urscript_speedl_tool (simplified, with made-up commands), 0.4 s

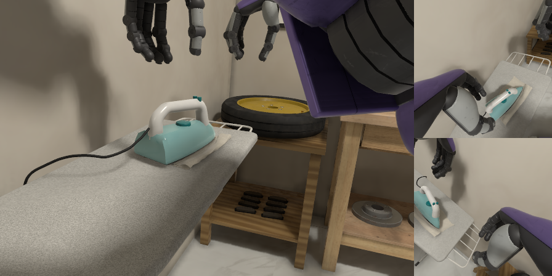R 151 81 1215, 0 100 0, -97 0 24, 54, tips 26 42 217, 36 121 219, 7 122 219, -22 123 213, -48 127 191. L -66 58 869, 20 96 -18, 73 -27 -63, 80, tips 26 -29 218, 37 -135 219, 7 -135 219, -22 -136 213, -48 -139 191. Camera 1215, 2 30 95, 100 -5 0

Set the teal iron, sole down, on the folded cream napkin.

halt
